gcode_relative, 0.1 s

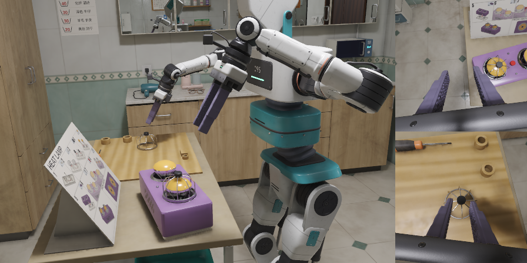R 459 -510 147, 42 -20 -88, -44 -90 0, 34. L 469 336 354, 50 -4 -86, -9 -100 0, 50. Base. Camera 744 1204 625, -28 -91 -30, -95 30 -4

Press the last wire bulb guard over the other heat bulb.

T1 G91 G1 X4.3 Y-2.4 Z-10.4 A0.0 B0.0 C-0.3 S34.4
